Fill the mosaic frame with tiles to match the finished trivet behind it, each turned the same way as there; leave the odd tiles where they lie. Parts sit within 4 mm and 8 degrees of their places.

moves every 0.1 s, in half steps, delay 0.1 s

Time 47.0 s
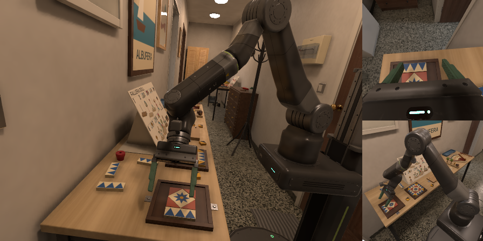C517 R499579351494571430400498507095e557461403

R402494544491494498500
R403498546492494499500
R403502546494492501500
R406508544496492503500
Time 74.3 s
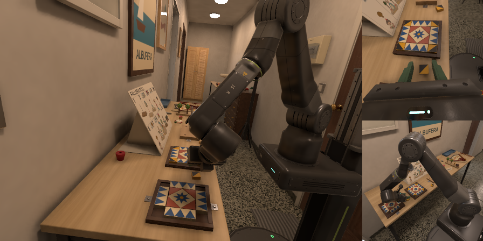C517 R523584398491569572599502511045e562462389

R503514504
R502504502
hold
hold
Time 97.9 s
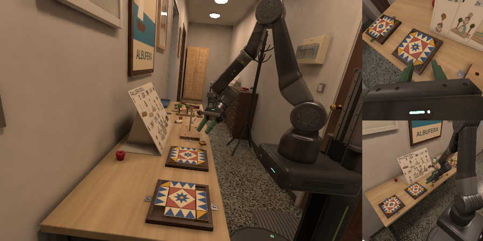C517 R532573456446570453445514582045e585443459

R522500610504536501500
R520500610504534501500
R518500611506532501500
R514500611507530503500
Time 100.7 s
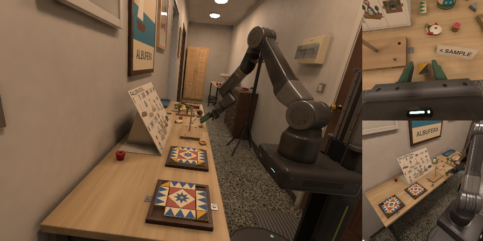C517 R540587541428569506509500600045e596461498

R497518496
R499522496
R500518498
R502512500
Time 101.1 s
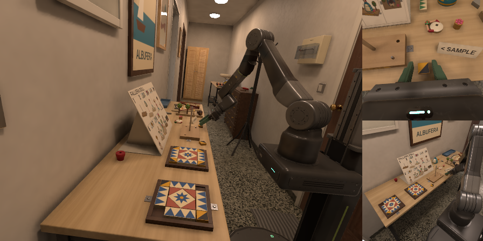C517 R539591540428570506509500600045e595463500

R502506498
R502502498
hold
R500500498500502500460
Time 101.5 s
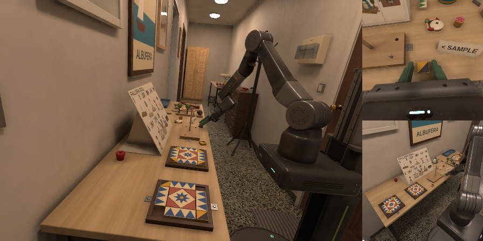C517 R539592540428569506509500600045e594465501

R500500498500502500460
R502498498500500500460
R502498498500500500461
hold
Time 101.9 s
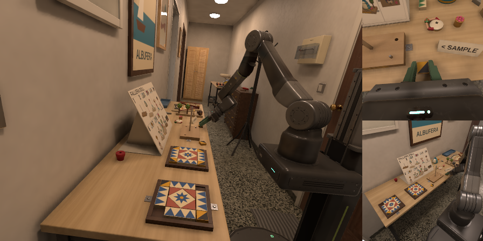C517 R539592540428569507510500600029e594465501

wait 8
R502480498502500502500
R501458496
R500436488504500501500
R498422476507502503500
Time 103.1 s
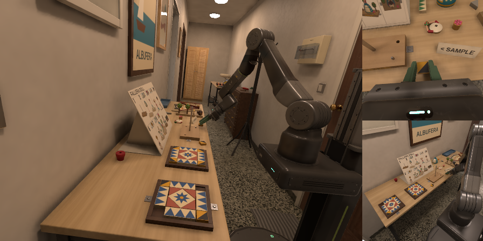C517 R539588540428569507510500600029e595462498

R497422450504506501500
R494434424502510498500
R491456406497512492500
R491476398492510491500
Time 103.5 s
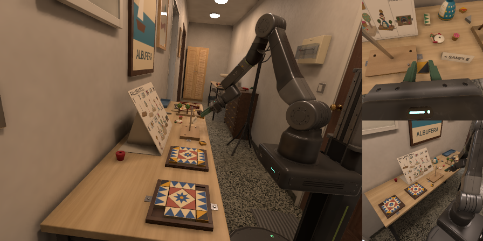C517 R538573530428569513514496599029e599448483

R491492394490508492500
R492498390490508492500
R492500390492508491500
R492500390494506491500
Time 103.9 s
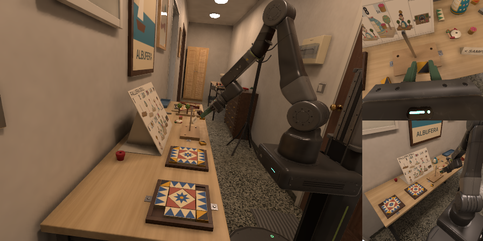C517 R536570508434574513521501598029e597441467

R490500390496502491500
R490498390497500492500
R492498390
R492500390499498496500
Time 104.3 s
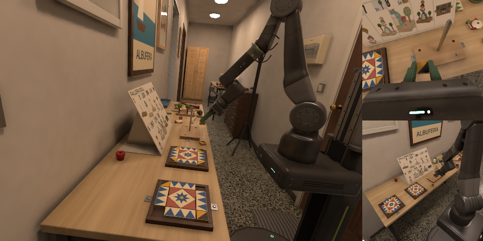C517 R533570484439578513525503597029e596437452

R492500390499494496500
R492500390500494498500
R492498392502494500500
R492498390502492500500
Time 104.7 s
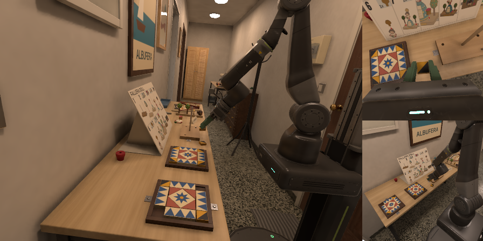C517 R531570460441580512522502597029e596435440

R490498390500490502500
R492500392501490504500
R492500392501490506500
R492498390501490508500
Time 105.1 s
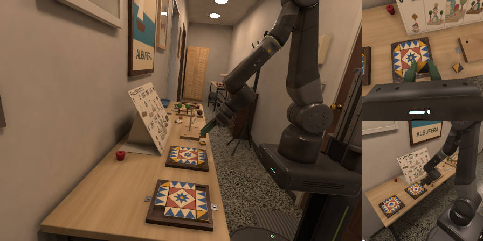C517 R529570437440579509516501599029e595434429

R492498390499492508500
R492498390499492508500
R490496390498494511500
R492498392496494513500
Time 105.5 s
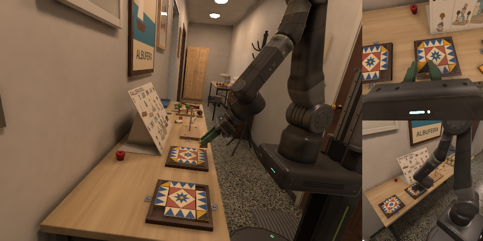C517 R526570413435575506510501599029e593436416

R492502392496496513500
R493510394496498511500
R493526404498498509500
R493542420
